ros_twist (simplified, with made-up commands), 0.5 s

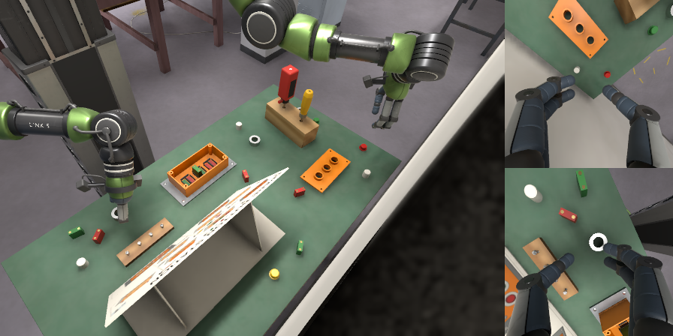R 260 -146 928, -21 -20 -96, -89 44 11, 43, tips 0 -31 145, 12 29 147, -12 30 147. L 610 480 1067, 0 0 -100, -62 78 0, 40, tips 0 29 145, 12 -28 146, -12 -28 146. Base. Camera 736 -222 1604, -37 48 -79, 74 67 6

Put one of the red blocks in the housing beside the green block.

right_twist: {linear: {x: -0.013, y: -0.108, z: -0.018}, angular: {x: 0.00, y: 0.01, z: -0.33}}
right_gripper: {position: 0.043}
right_thumb: {thumb_x: 0.000, thumb_y: 0.000, thumb_z: 0.000}
right_index: {index_x: 0.000, index_y: 0.000, index_z: 0.000}
right_middle: {middle_x: 0.000, middle_y: 0.000, middle_z: 0.000}
left_twist: {linear: {x: 0.000, y: -0.001, z: 0.000}, angular: {x: 0.00, y: 0.00, z: 0.00}}
left_gripper: {position: 0.040}
left_thumb: {thumb_x: 0.000, thumb_y: 0.000, thumb_z: 0.000}
left_index: {index_x: 0.000, index_y: 0.000, index_z: 0.000}
left_middle: {middle_x: 0.000, middle_y: 0.000, middle_z: 0.000}
cmd_vel: {linear: {x: 0.000, y: 0.000}, angular: {z: 0.000}}
